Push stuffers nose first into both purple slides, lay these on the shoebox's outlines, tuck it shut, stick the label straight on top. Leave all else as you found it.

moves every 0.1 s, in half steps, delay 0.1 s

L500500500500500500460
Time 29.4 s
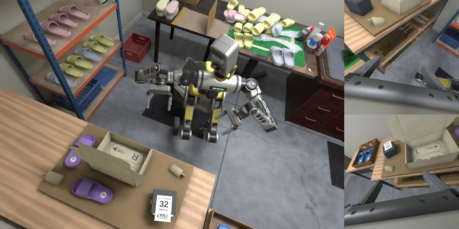C555 R505718406498561420404521519110e474739485 L600750404429566478479510597110e694761420

L500500500500500500460
R501502502 L500500500500500500460
R501504502 L499500498500500500460
L499502498500500500460
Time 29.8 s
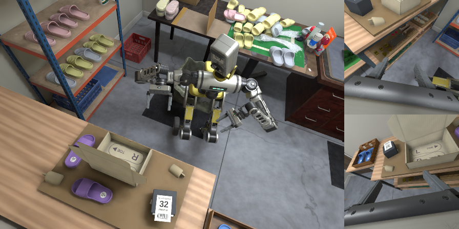C555 R505718406498561420404521519110e474739485 L600750404429566478479510597055e694761420

R498502501503500501500 L500502500500500500485
hold
hold
hold
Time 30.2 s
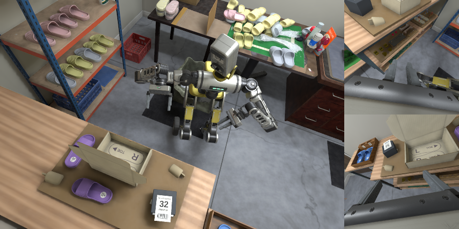C555 R505719406497561421404521519110e474739485 L600751404429566478479510597025e694761420

R500498500 L500496500
R500488500e499492498 L500486500e499486498
R500474500e501478497 L500474500e500474500
R500464500e500466500 L500464500e501464502
R500456500e499456503 L500456500e500456500
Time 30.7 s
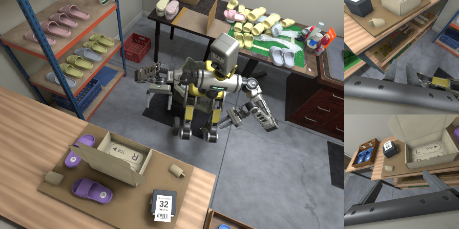C555 R505716406497561421404521519110e474736485 L600747404429566478479510597025e694758420

R500448500e498444505 L500448500e497450495
R500450500e498448505 L500452500e497454495
R502460499e499460503 L500462500e499462498
R502466499e500468500 L500466500e500466500
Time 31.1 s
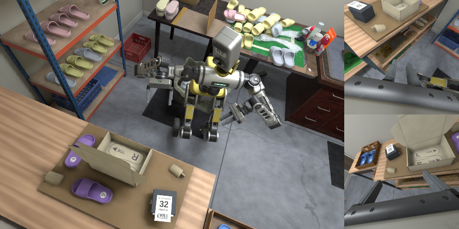C555 R505705406497561421404520519110e474725486 L600737404429566478479510597025e694748419

R500466500e500468500 L500466500e498466501
R500462500e500464500 L500462500e498462501
R500460500e500462500 L500460500e500458500
R500462500e500464500 L500462500e500460500
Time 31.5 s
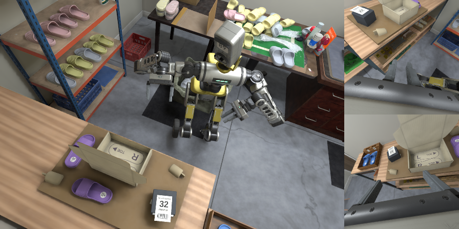C555 R505697406497561421404521519110e474717486 L600729404429566478479510597025e693740419

R500464500e500466500 L500464500e501464502
R500460500e500462500 L500460500e500460500
R500460500e500462500 L500460500e500460500
R500462500e500464500 L500464500e500462500
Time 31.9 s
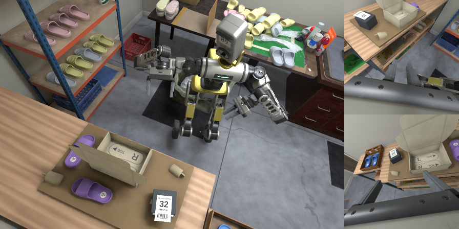C555 R505689406497561421404521519110e474708486 L600720404429566478479510597025e693731419

R500464500e500466500 L500464500e500464500
R500466500e500466500 L500464500e500464500
R500466500e500466500 L500464500e500464500
R500468500e500470500 L500470500e501468502
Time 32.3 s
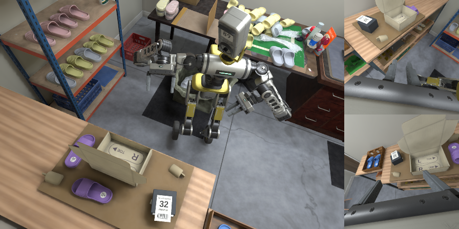C555 R505681406497561421404521519110e474700486 L600712404429566478479510597025e693723419

R500476500e502482495 L500476500e503472505
R500488500 L500488500e503484505
hold
hold
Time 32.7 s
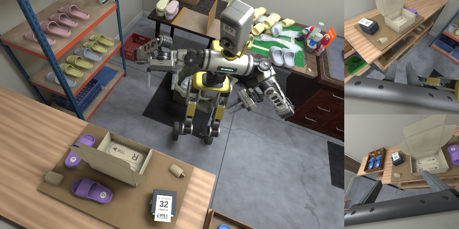C555 R505675406497561421404521519110e474696485 L600707404429566478479510597025e694718420

hold
hold
hold
B500500498
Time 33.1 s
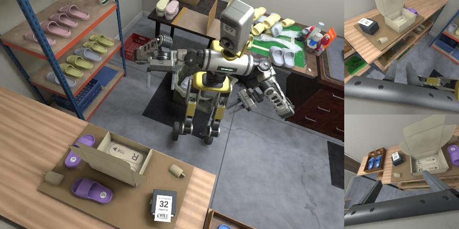C555 R505676406497561421404521519110e474696485 L600707404429566478479510597025e694718420

B500500492
B500500484
B500500476
B500500468
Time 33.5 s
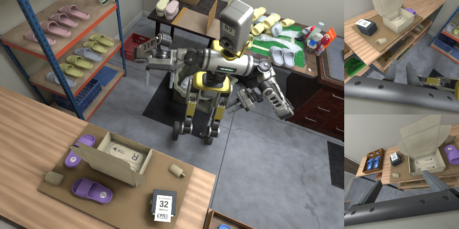C555 R502676410495561421405521522110e474696488 L597707404428566480482510598025e692718418

B500500461
R499500503 B500500455
B500500449
L498500501 B500500443
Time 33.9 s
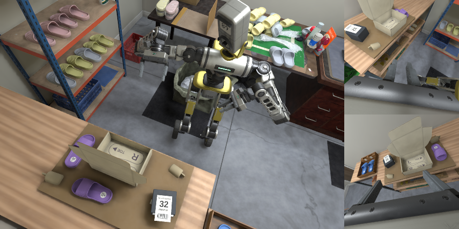C555 R492676423485561423408521534110e474696503 L586707406426566489495510599025e683718408

B500500437
B500500432
R498500501 L500500500500502500500 B500500428
B500500425
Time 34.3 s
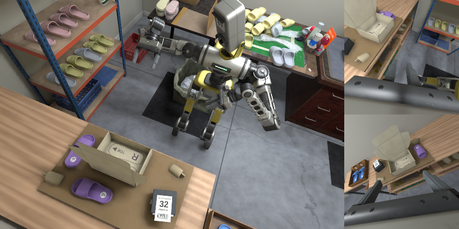C555 R480676447470561427417521551110e477696528 L568707412425566504514510598025e664718395

B500500422
B500500419
B500500418
B500500417
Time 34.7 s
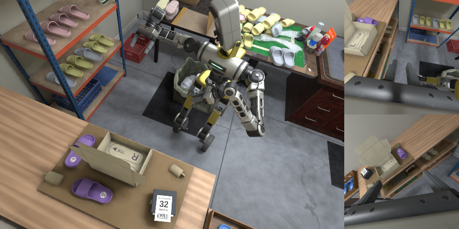C555 R471676478454561436431521570110e488697556 L549707423429566522538510592025e639718384

B500500417
B500500417
B500500419
B500500421
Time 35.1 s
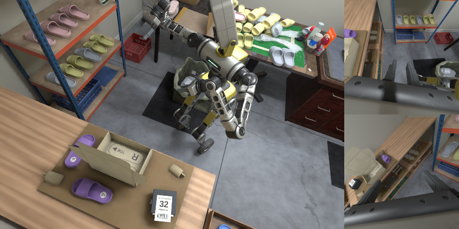C555 R471676513439561450451521585110e507697584 L532707439437566540560510579025e610718379

B500500424
B500500427
B500500431
B500500436
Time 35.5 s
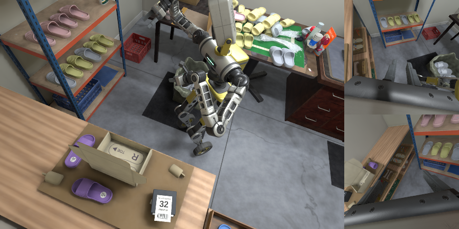C555 R478676542429561465472521594110e530697604 L521707457447566553577510564025e582718381

B500500441
B500500447
B500500453
R499500498 B500500460
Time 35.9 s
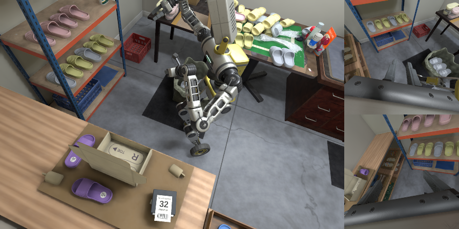C555 R488676564424561478488521597110e551697616 L516707472457566561586510549025e562718387

B500500467
L499500498 B500500474
B500500481
R499500498 L499500498500498500500 B500500489
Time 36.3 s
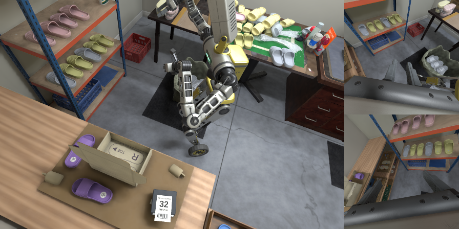C555 R495676574422561485498521598110e564696621 L514707481463566565591510541025e551718392

B501500497
B506500503
R499500498 B514500506
L497500499 B524500510
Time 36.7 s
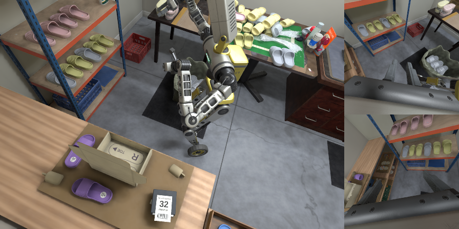C555 R494675575422561486498521598110e565696621 L512707481463566565591510541025e548718393

B533500513
B541501516
B548501519
B555501522
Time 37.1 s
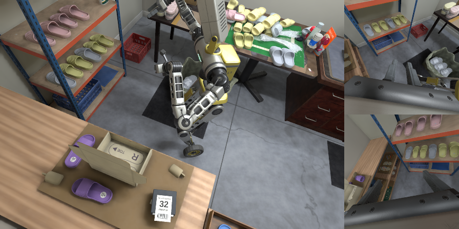C555 R476675567423561482494521598110e548696618 L498707475460566563589510545025e539718388

R497500499 L499502498 B560501525
B564502526
B566502527
B568502528
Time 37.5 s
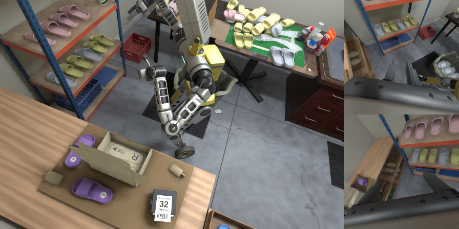C555 R444675552425561477487521597110e514695609 L474707461456566560585510552025e522718379

B569502528
B568502528
B566501527
B563501526
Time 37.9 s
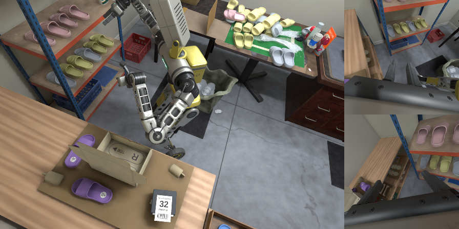C555 R410676532427562470478521595110e475695595 L447707444451566556580510559025e503718367

B559501524
B553501522
B546501519
L501498502 B539501516
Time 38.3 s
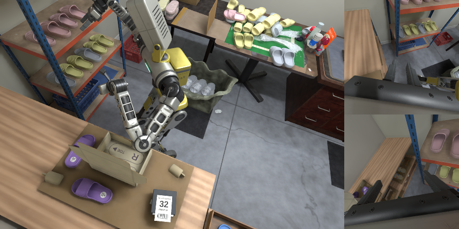C555 R384676514429562465472521594110e442695580 L427708429447566553576510564025e487718355

B531501513
B523500509
B514500505
B505500503
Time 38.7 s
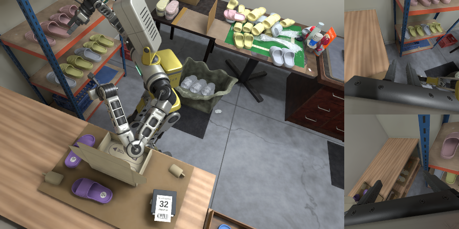C555 R371676504431562463468520593110e425695571 L417707421445566551574510567025e478718348

B500500505
B499500511
B500500519
B501500528
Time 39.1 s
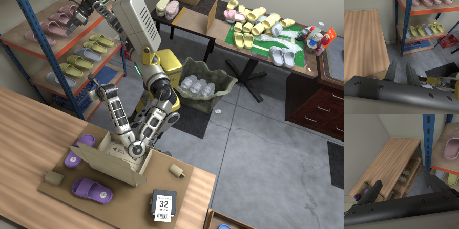C555 R370675501431561461466521592110e422695569 L418707419444566549572510569025e480718347

L502500499 B501500535
B500500542
B500500548
R499500498 B500500555
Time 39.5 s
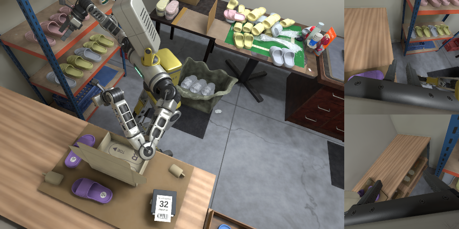C555 R366675486436561453456521587110e411695561 L423707410439566543564510576025e491718345

B500500560
B500500565
R502500499 B500500570
B500500574
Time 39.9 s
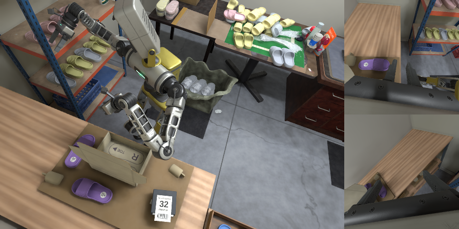C555 R364675461446561442440521578110e395695544 L435707397432566530548510587025e513718346

L501500497 B500500577
B500500580
L500500500 B500500582
B500500583
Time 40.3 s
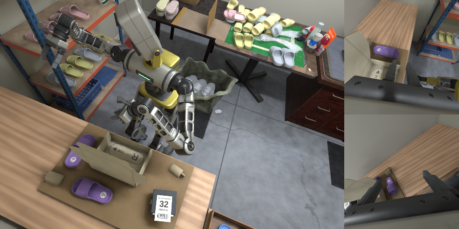C555 R369676429461562431424521561110e379695517 L452707383426566513526510596025e540718352

B500500583
B500500582
B500500581
B500500580
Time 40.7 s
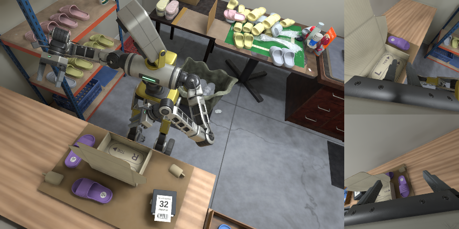C555 R381676397480562424411521540110e370695486 L474707374425566494502510599025e566718366

B500500577
B500500573
B500500569
B500500565
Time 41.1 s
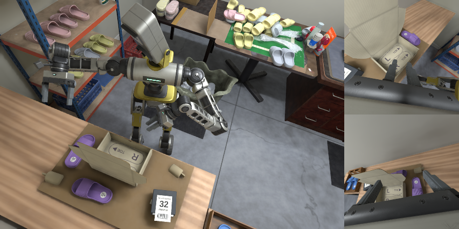C555 R400676372498562421404520519110e368695455 L495707371429566477479510597025e587718385

B500500560
B500500554
B500500548
R498500501 B500500541
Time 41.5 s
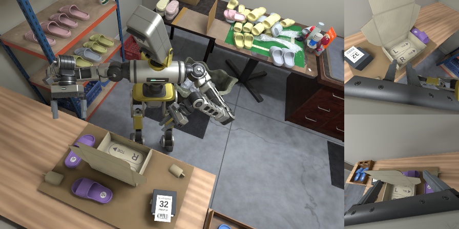C555 R417676356512562422402520502110e371695431 L511707371434566465462510592025e600718402

B500500534
L498500501 B500500526
R498500501 B500500519
B500500511
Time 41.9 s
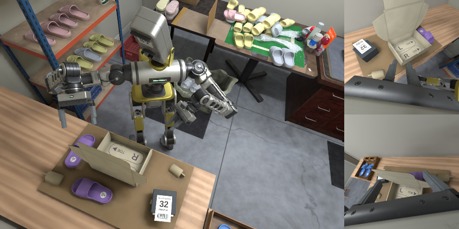C555 R428676349519561423402520492110e376695417 L520707373437566459453510588025e605718413

R498500501 L499500498
hold
hold
hold
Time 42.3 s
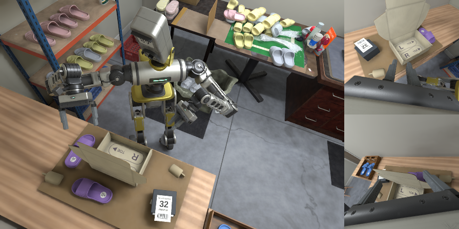C555 R429676348520561424403521491110e377696415 L521707373438566458452510587025e606718415

L504514491500506496500
L510530481500512488500
L518552467501522481500
L527570453500532475500
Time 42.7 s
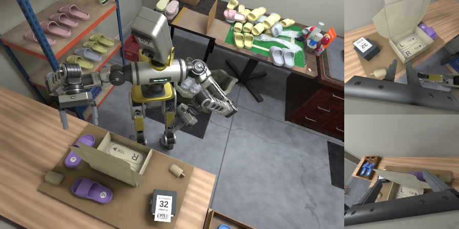C555 R429676348520561424403521491110e377696415 L522712370439570462459513590025e606718416

L534582445500538470500
L535584444499540469500
R500502500 L537582443500544470500
L537580443502546471500
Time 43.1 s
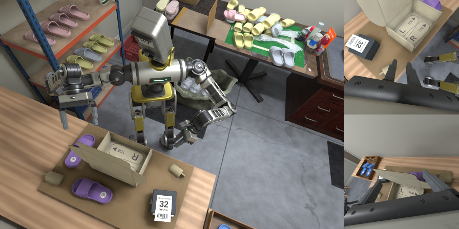C555 R429676348520561424403521491110e377696415 L529729358448583479489518598025e604719414

L537578443503546473500
L537576443503546476500
R503500501 L536576441503546476500
L536574441505546477500
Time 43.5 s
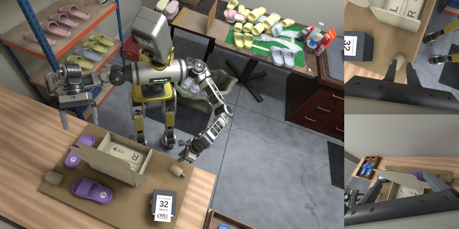C555 R429676348520561424403521491110e377696415 L537747346460592498527513595025e597717407

L534570445506544478500
L532564450506540481500
L525548463504530486500
L519532476502520492500
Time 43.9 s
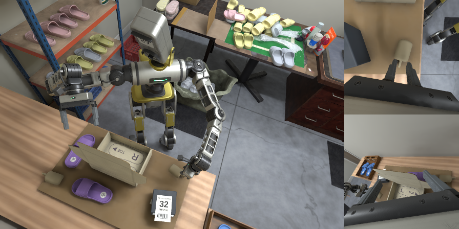C555 R429676348520561424403521491110e377696415 L544761335476596514556502583025e583712397

L509516488500510496500
hold
L499500498
hold
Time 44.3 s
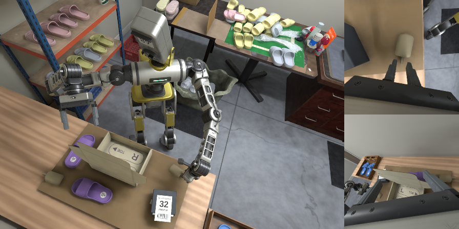C555 R429676348520561424403521491110e377696415 L546764333479597516562500579025e576710394

hold
L499514503500498500500
L499530503
L499542503502496499500
L497548504500496500500
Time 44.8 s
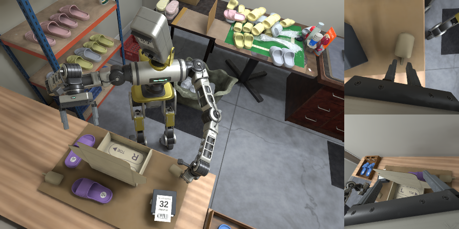C555 R429676348520561424403521491110e377696415 L546767333479597516561500579025e576711394

L497540504
L499524503
hold
L500502500
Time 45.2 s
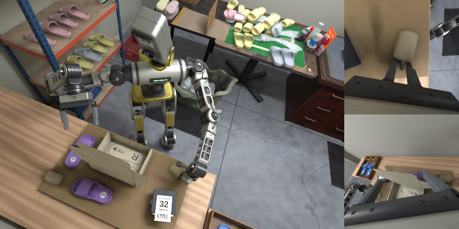C555 R429676348520561424403521491110e377696415 L546775334479597515560500580025e575715395

hold
L499500498500500500474
hold
L500500500
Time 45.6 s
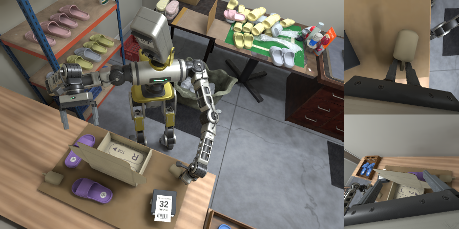C555 R429676348520561424403521491110e377696415 L546776334479597515560500580009e574715395

hold
hold
hold
L500488500
R496502497501502497500 L500478500
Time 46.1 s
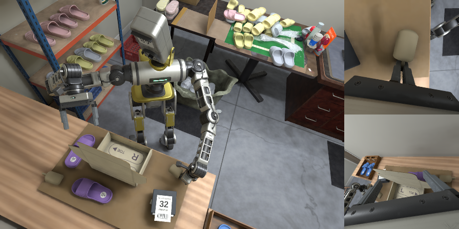C555 R429676348520561424403521491110e377696415 L546776334479597515560500580007e574715395

R489504488504506491500 L502470499500498500500
R483506477508514482500 L502470499
R473510467513522470500 L501478497500496500500
R467512461516528464500 L500486496500494500500
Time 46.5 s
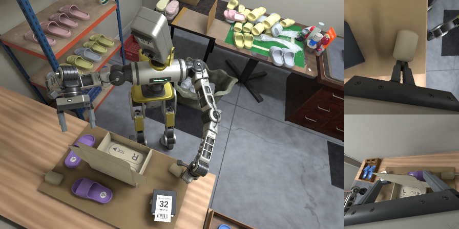C555 R426677345521563425405530499110e377696415 L546770334479597515559500581007e576713395

R463516458517532461500 L500492496502494499500
R465518462518534458500 L501494497499494498500
R467522465518534458500 L501496497499494498500
R468524467519534460500 L503496496500494500500
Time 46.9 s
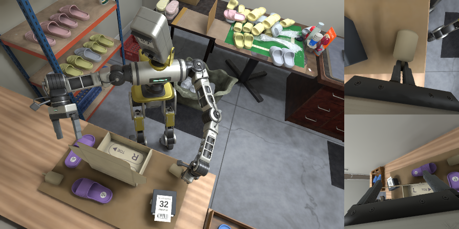C555 R419680336523566429422556527110e377697414 L546768333479597514555500584007e577712395

R468526472519536460500 L500496496500494500500
R470526475517536461500 L501496497500494500500
R474528478518536463500 L503496496500494500500
R474530478520536462500 L503494496500494500500
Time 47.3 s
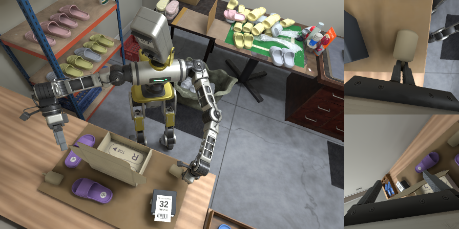C555 R412686330525569432452570553110e377700414 L546767332478597513551500586007e577711395

R476530481520536462500 L500494496499494498500
R479532482520536462500 L500494496499494498500
R480532484521536463500 L501496497500494500500
R481532486521538463500 L503496496500494500500
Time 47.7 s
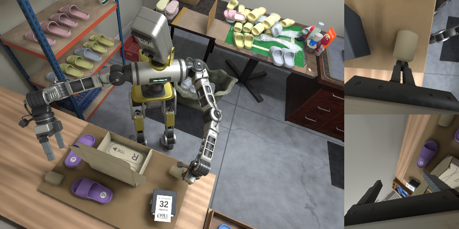C555 R407693326528572436490569572110e378702413 L546766331479597512547500588007e577711394

R482532487521538463500 L502496495500494500500
R484532488521538463500 L500494496500494500500
R485532490522538465500 L501494497500494500500
R488532491522538465500 L501494497500494500500
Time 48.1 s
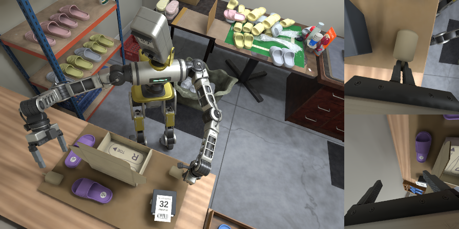C555 R403700323530574439529553579110e379704412 L547765330478597511543500590007e577710394

R488534491522538465500 L503496496500494500500
R488534491523538467500e501506502 L500496496499494498500
R491532491523538467500e502506499 L501496497
R492532493523540467500e502506499 L501496497500496500500
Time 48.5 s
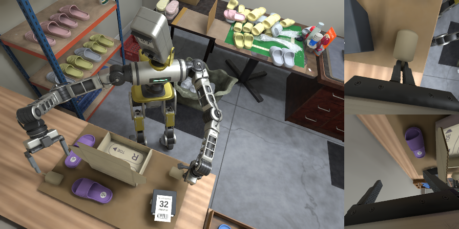C555 R401708321532576443562528573110e379706412 L547764330478597509539500592007e577710394

R493532492523540467500 L503496496500494500500
R493532492524540469500 L500494496498494501500
R496532493524538469500 L501496497498494501500
R499532494524538469500 L501496497500494500500
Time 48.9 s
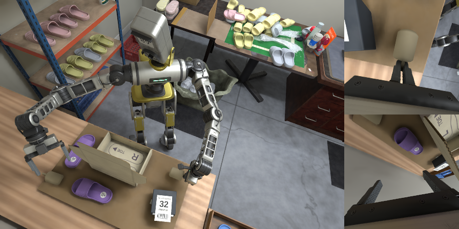C555 R399715319535577447585498553110e380708411 L547762329478597508535501594007e578709394

R499532494526540468500 L501496497500494500500
R499532494527540469500 L501494497500494500500
R499532494527540469500 L503496496500494500500
R502530495527540469500 L501496497500496500500
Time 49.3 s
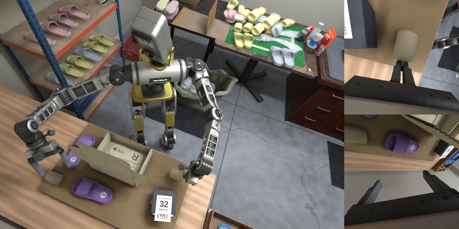C555 R399722318538579451592469522110e381710409 L547762328477597507531501595007e578709394

R502530495528540471500 L501496497500496500500
R503532494528540471500 L501494497500494500500
R505532493528540473500 L503496496500494500500
R506530494528540473500 L500496496500494500500
